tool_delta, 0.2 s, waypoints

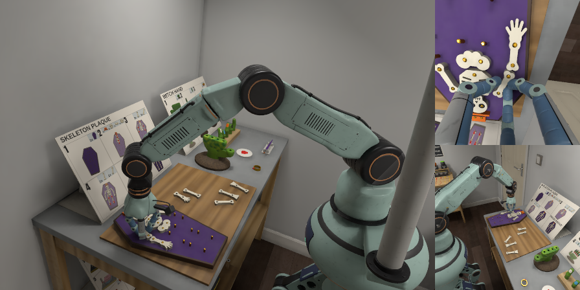R -152 651 637, 3 100 3, -72 4 -69, 9, tips 0 -21 147, 8 4 146, -6 4 147. Base. Camera 695, 5 47 88, 99 -11 0

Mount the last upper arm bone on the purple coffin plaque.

R502500499500500500507t500496500i504502500m496502500 B500500500
